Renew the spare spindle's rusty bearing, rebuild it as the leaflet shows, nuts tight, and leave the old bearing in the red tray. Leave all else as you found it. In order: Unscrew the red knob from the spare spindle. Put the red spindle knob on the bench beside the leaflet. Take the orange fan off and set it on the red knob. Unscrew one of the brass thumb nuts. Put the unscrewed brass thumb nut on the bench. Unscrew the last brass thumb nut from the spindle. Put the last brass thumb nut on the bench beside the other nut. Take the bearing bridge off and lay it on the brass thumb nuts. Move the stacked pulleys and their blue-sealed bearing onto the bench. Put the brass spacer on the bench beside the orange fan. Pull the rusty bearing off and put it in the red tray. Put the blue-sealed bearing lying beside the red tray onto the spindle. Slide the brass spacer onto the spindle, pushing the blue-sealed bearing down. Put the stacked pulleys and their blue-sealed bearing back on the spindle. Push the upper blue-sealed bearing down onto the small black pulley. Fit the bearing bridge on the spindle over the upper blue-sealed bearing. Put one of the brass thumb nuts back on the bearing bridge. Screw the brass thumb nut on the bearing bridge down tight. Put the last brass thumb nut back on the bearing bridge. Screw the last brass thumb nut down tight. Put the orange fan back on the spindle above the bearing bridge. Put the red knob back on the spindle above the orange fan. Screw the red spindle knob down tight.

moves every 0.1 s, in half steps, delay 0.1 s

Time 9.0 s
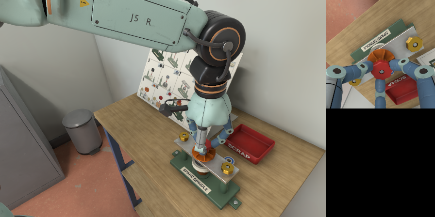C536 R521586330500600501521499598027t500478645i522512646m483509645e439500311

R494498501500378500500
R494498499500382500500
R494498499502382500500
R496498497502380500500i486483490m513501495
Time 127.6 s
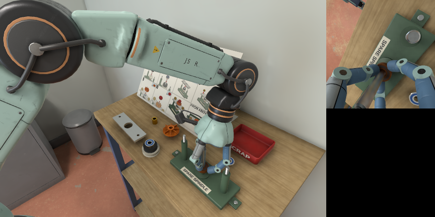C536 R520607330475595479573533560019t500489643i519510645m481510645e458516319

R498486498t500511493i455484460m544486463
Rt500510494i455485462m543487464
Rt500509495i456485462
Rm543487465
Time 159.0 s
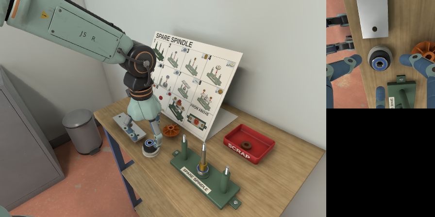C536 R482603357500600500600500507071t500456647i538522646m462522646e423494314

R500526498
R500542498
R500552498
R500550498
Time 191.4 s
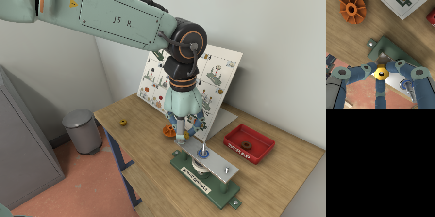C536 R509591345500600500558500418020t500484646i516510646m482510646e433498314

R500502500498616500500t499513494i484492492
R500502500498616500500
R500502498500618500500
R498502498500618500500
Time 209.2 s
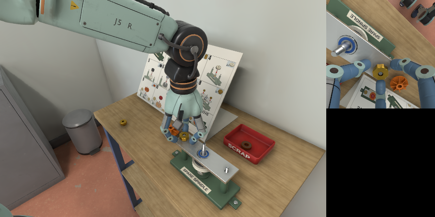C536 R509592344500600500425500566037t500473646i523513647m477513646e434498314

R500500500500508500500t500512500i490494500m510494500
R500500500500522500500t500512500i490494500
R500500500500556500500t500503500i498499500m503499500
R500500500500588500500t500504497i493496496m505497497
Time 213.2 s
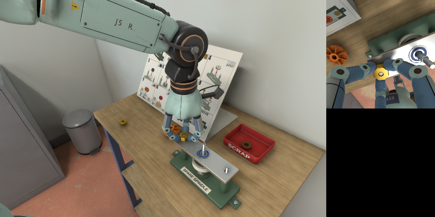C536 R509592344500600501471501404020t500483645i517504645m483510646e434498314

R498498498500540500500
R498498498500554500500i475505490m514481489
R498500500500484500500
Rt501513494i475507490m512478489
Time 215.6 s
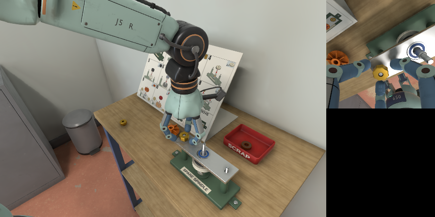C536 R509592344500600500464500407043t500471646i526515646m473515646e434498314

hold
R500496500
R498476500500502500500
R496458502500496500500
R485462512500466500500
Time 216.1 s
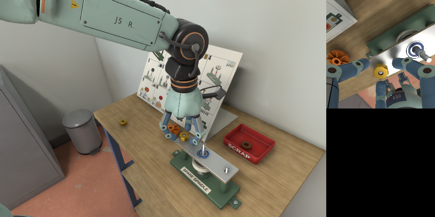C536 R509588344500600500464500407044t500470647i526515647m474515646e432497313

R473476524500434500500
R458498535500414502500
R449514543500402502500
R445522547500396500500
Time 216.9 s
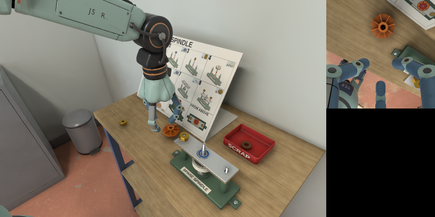C536 R490590361500600499580499439044t500470647i526515647m474515646e424494315

R443526547502394502500
R444526549502394502500
R443526547502394502500
R443526547502396502500
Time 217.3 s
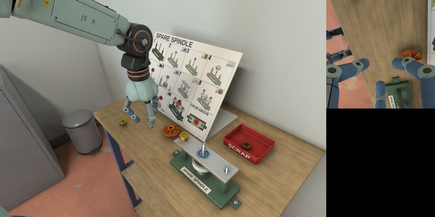C536 R478596371501600499599500513044t500470647i526515647m474515646e422494317

R443528547500394502500
R445526547500398502500
R445526547502396502500
R443526547502396502500
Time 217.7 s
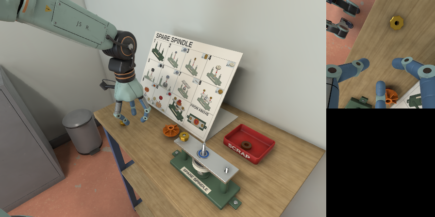C536 R465602381500600499560500580044t500470647i526515647m474515646e421496322

R445526545500400502500
R451522542500412502500
R462518533500430502500
R478510519502460502500
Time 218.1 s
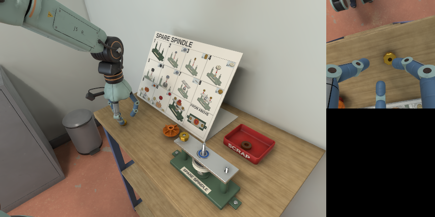C536 R454607391500600499495501600044t500470647i526515647m474515646e421498327

R493502507502488502500
R500500500
hold
hold
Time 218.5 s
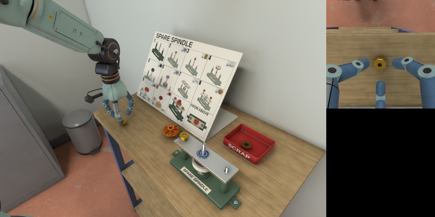C536 R452608392500600500484500599044t500470647i526515647m474515646e421498327

hold
R502518500500500498500
R502534500
R502534500
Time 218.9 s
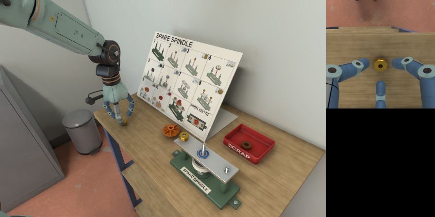C536 R453612392500600500484500599044t500470647i526515647m474515646e422499329

R502524498
R500512498
hold
hold
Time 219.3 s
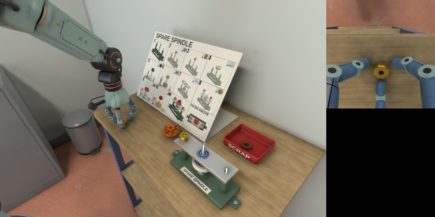C536 R453615392500600500484500599044t500470647i526515647m474515646e423499330

hold
Rt500512500i489494500m510494500
hold
Rt500512500i489494500m510494500
Rt500502499i497498499m503498499
Rt500504498i494496497m505497497
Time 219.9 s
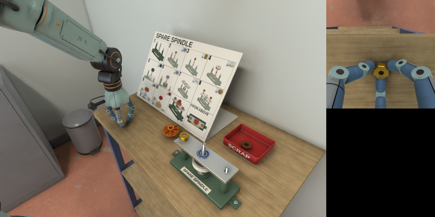C536 R453615392500600500484500599024t500481647i517510647m482510647e423499330

R500502500t500509495i488493493m512493493
Rt500514493i483490489m517490490
Ri484491490m516491491
R500492500i484492491
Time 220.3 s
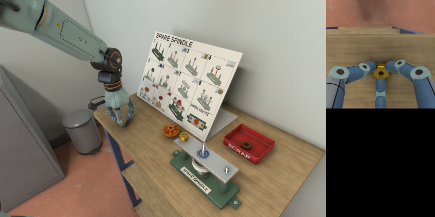C536 R453615392500600500484500599021t500482646i516509645m483510646e423500330

R502480500i485492492
R513468488500492500500
R533456470500480500500
R550450451500470500500
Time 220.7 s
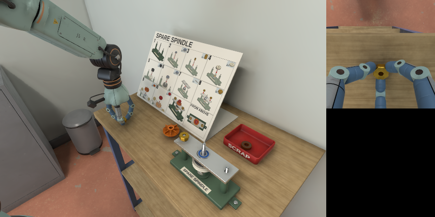C536 R455610390500600500479500598020t500482645i516509645m483510646e422497326

R565454438500468500500
R572458431500468500500
R572460431500468500500
R574458428500468500500
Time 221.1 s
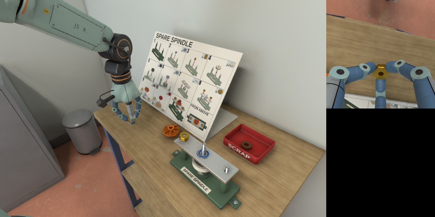C536 R469600377500600500457500590020t500482645i516509645m483510646e421494317

R572460429498468500500i485493492m516490491
R574460428498468500500
R574460430500468500500
R576460428500468498500
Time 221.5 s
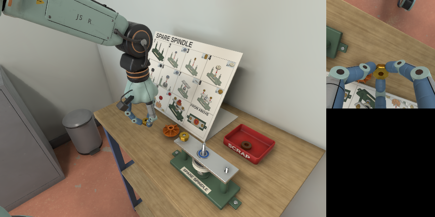C536 R485591361500600500437499578020t500482645i516509645m483509646e422493313

R574462428498468498500
R574464430498468500500
R576468428500468500500
R578474426500466498500
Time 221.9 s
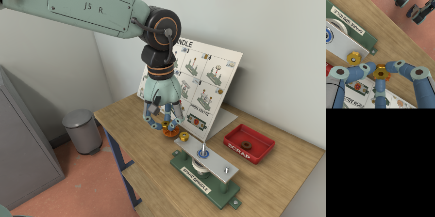C536 R501583346500600500420500561020t500482645i516509645m483509646e427494311

R578482426500466498500
R580488426500468498500
R579496424500468500500
R574502428498468500500
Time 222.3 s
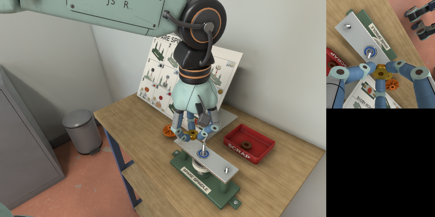C536 R518579330500600500408500540020t500482645i516509645m483509646e437499310

R567508435498468498500
R549518454500472498500
R527532474500480498500i485494493
R509530491500488498500
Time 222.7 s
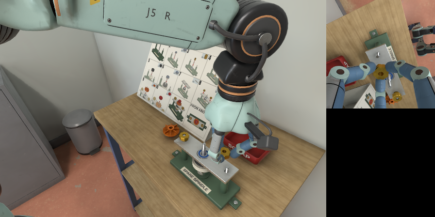C536 R530582317500600500402500519020t500482645i516509645m483509646e446503307

R502516498
hold
hold
hold
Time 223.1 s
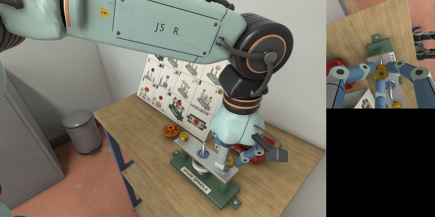C536 R531585317500600500401500515021t500482645i516510646m483509646e447504307

R500502500
R502504500
R504508501
R502508502
R500508500
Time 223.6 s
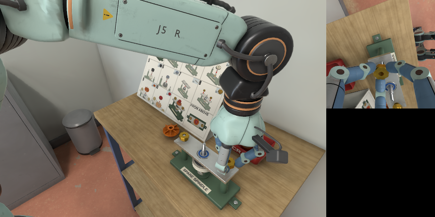C536 R531587317500600500401500515021t500482645i516510646m483509646e447504308

R498508500
R500510500500500502500
R500510500
R500510500
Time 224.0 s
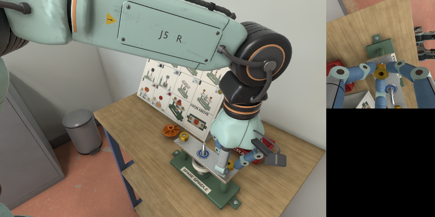C536 R531589317500600500401500515021t500482645i516510646m483509646e448505308

R500508500
R500506500
hold
hold
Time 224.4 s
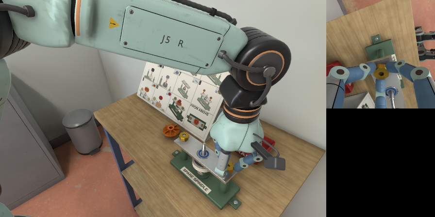C536 R531590317500600500401500515021t500483645i516510646m483510646e448505308

R500502500500522500500
R500502500500550500500
R500500500498580500500
R498500500498602500500
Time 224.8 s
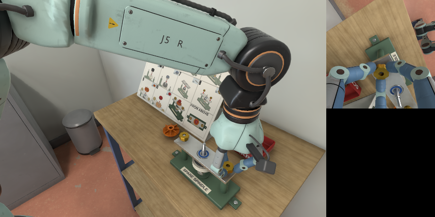C536 R531590317500600500412500548021t500483645i516509646m483510646e448505308

R498502500498614500500
R498502500498618500500
R500500500498616500500
R500500500500614500500
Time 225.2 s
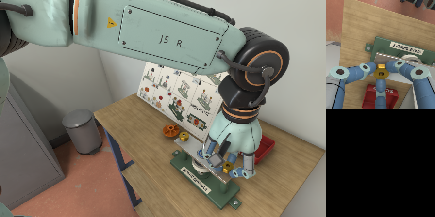C536 R531590317500600500477500597020t500483645i516509646m483510645e448505308

R500502502500618500500
R500502502498616500500
R500500502498616500500
R500500502498616500500
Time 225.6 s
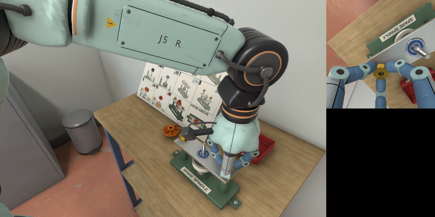C536 R531590317500600500559500580020t500483645i516509646m484510645e448505308

R500500502498616500500
R500500502500614500500
R502502502500618500500
R502500500498616500500
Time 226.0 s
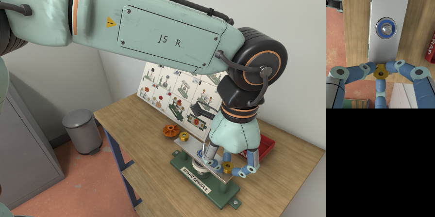C536 R531590317500600500600500507020t500482645i516509646m483510645e448505308

R502500502498616500500t500511495i483495492
R502502500498616500500
R502500500498616500500
R502500500498616500500
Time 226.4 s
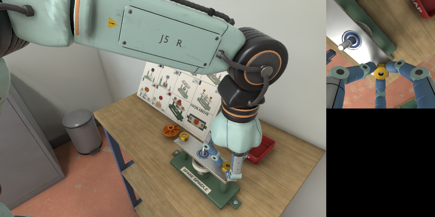C536 R531590317499600500570500428020t500482645i516509646m483510645e448505308

R502500500500616498500
R502500500498616498500
R502500498498614500500
R502502498498618500500
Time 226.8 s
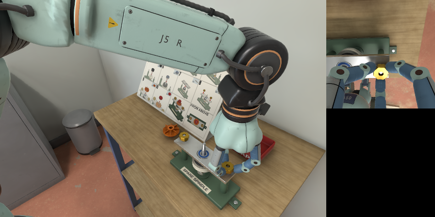C536 R531591317500600500491500400020t500482645i515509646m483510646e448505308

R500500498500616500500
R500500498500616500500
R500502498498614500500
R500500500498606500500
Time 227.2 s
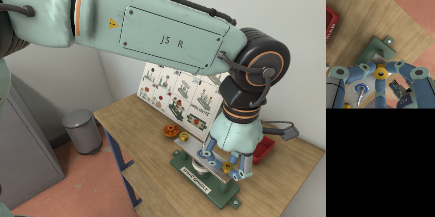C536 R531591317500600500419500442020t500482645i515509646m483509646e448505308

R500500500498568500500
R500500500500526500500
hold
hold
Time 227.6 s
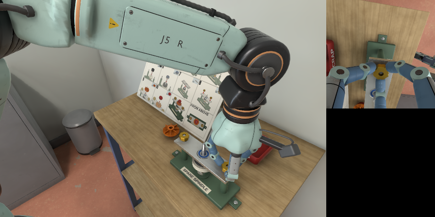C536 R531591317500600500405500469020t500482645i515509646m483510646e448505308

R500500500500492500500t500509496i488495494m513492493
R500500500500478500500t500503499i496498498m504497498
R498500500500440500500t500499500i501500500m499501500
R498502500500402500500t500497500i503501500m498502500
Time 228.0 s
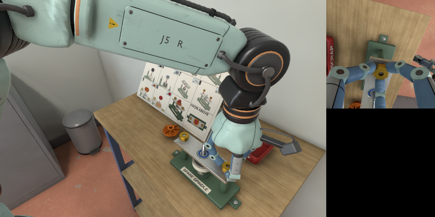C536 R531590317500600500414500449023t500481646i516510646m481509646e448505308

R498502500500384500500t500495500i505502500m497503500
R498500500502380500500i504502500
R500500500502382502500
R500500500500384500500t500498500i503501500
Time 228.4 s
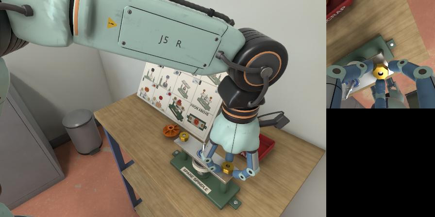C536 R531591317500600500484500401031t500477646i520512646m479512646e448505308

R500500500502382500500t500498500m499501500
R500500500502380500500t500498501m499501501
R500500500502384500500t500498501i501501501
R500500500500382500500
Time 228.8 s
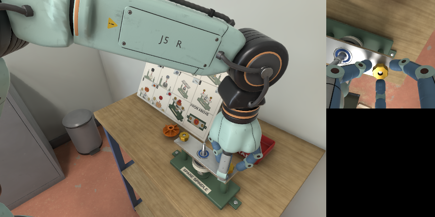C536 R531591317500600500566500424035t500474647i522513646m477513647e448505308

R500500500500380500500
R500500500502382502500
R500500500502384502500
R500500500502384500500
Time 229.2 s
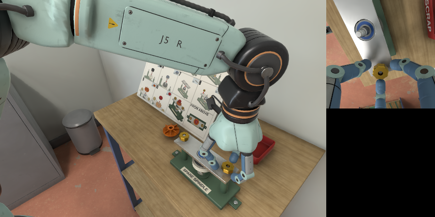C536 R531591317500600500600500503036t500474647i523514647m477513647e448505308

R500500500502382500500
R500500500500380500500
R500500500500380500500
R500500500502380500500
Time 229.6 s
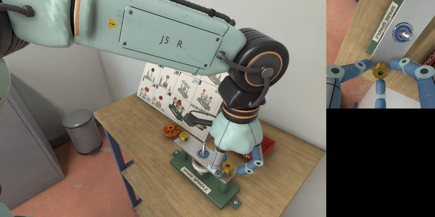C536 R531591317500600500561500579036t500474647i523514647m477513647e448505308

R500500500502380500500
R500500500502380500500
R500500500500380500500
R500500500500380500500
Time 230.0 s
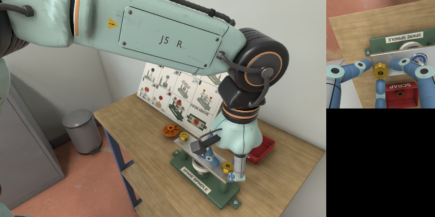C536 R531591317500600500477500597036t500474647i523514647m477513647e448505308

R500500500502380500500
R500500500502384500500
R500500500502382500500
R500500500500388500500
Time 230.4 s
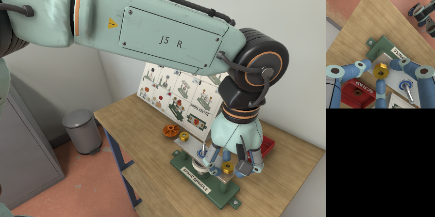C536 R531591317500600500410500544036t500474647i523514647m477513647e448505308

R500500500500428500500
R500500500
hold
hold
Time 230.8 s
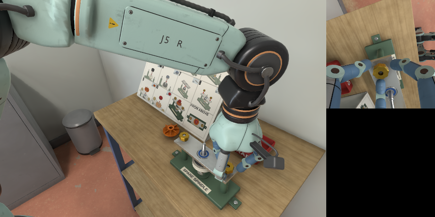C536 R531591317500600500401500514036t500474647i523514647m477513647e448505308

R500500500500508500500t500512500i489493500m511494500
R500500500500522500500
R500500500500560500500t500507499i494496499m506497499
R500500500500598500500t500504497i494497496m505497496
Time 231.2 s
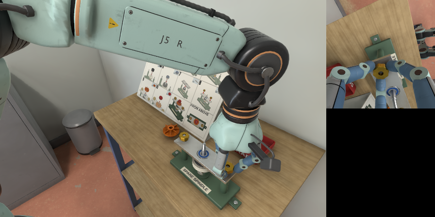C536 R531591317500600500406500535023t500481648i517509648m484511648e448505308

R500502500498616500500t500509494i487494492m511492492
R500500500498620500500t500514493i481491489m517488489
R500498500498620500500t500513494i482492490m516488490
R502498500500620500500t500512494
